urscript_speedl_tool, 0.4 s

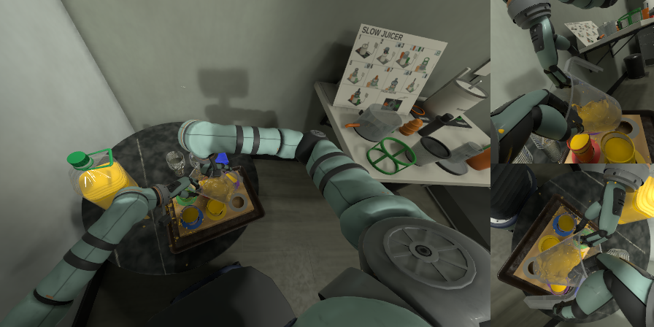R 5 486 277, 72 67 20, -68 73 1, 45, tips 12 11 105, 17 67 105, 3 69 105. L -77 554 226, 52 85 7, -38 30 -88, 0, tips 14 -35 104, 18 -45 105, 4 -45 104. Base. Head -29 39. Camera 1171, 14 83 54, 99 -17 0

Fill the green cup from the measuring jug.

speedl(in_tool([0.007, -0.025, 0.036, -0.65, 0.00, 0.14]), a=5) # right
rq_move(160) # right
set_thumb([0.000, 0.000, 0.000]) # right
set_index([0.000, 0.000, 0.000]) # right
set_middle([0.000, 0.000, 0.000]) # right
speedl(in_tool([0.025, -0.018, -0.043, -0.31, -0.58, 0.05]), a=5) # left
rq_move(255) # left
set_thumb([0.000, 0.000, 0.000]) # left
set_index([0.000, 0.000, 0.000]) # left
set_middle([0.000, 0.000, 0.000]) # left
set_base([0.000, 0.000, 0.000])
set_head([0.00, 0.00])
